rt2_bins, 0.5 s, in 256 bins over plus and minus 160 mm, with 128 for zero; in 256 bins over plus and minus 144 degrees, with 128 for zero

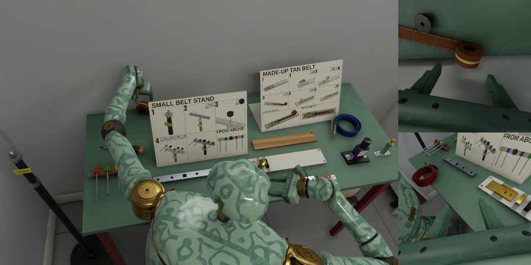R 386 -91 141, -2 85 -53, 100 2 0, 52. L 602 603 115, 29 10 -95, -31 95 0, 84. Base. Camera -253 -62 1188, 57 24 -79, 42 -91 3

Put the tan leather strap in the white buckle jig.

0 128 128 128 128 128 128 134 127 132 88 128 128 128 59 128 128 128
